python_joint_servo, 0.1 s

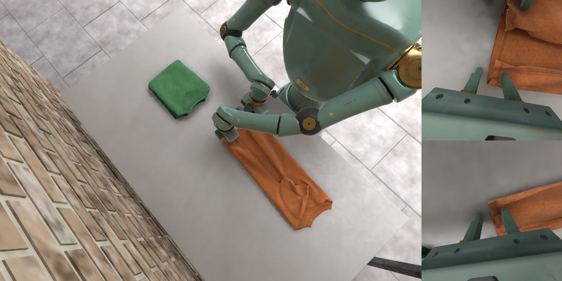R joints 31 27 -68 118 54 -111 112, 354 -76 817, 32 7 -95, 7 99 9, 41. L joints 64 -16 -80 41 84 -99 -98, 478 -80 815, 0 6 -100, 10 99 6, 43. Torso joints 363. Base. Camera 729 196 1979, -16 -26 -95, -74 67 -6
right.servo_j([0.543, 0.477, -1.185, 2.058, 0.937, -1.932, 1.958])
right.gripper.move(0.041)
left.servo_j([1.115, -0.278, -1.391, 0.712, 1.459, -1.720, -1.714])
left.gripper.move(0.043)
torso.move(0.363)
base.move(0.000, 0.000, 0.000)

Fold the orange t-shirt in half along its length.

right.servo_j([0.544, 0.468, -1.186, 2.043, 0.937, -1.920, 1.951])
right.gripper.move(0.032)
left.servo_j([1.113, -0.264, -1.390, 0.729, 1.460, -1.722, -1.711])
left.gripper.move(0.032)
